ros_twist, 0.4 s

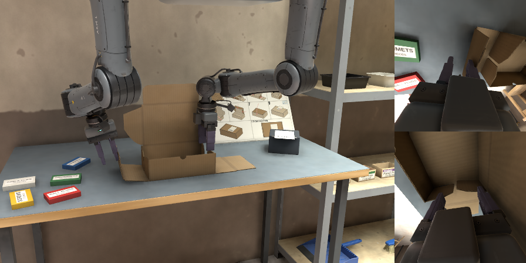R 396 -110 84, 2 0 -100, 100 -1 2, 79. L 387 233 67, 0 -22 -98, -1 -98 22, 34. Base. Camera -779 305 467, 92 -30 -26, -31 -95 0

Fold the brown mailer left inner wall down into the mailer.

right_twist: {linear: {x: 0.000, y: 0.000, z: 0.000}, angular: {x: 0.00, y: 0.00, z: 0.00}}
right_gripper: {position: 0.080}
left_twist: {linear: {x: -0.001, y: -0.015, z: 0.014}, angular: {x: -0.11, y: -0.01, z: 0.00}}
left_gripper: {position: 0.050}
cmd_vel: {linear: {x: 0.000, y: 0.000}, angular: {z: 0.000}}
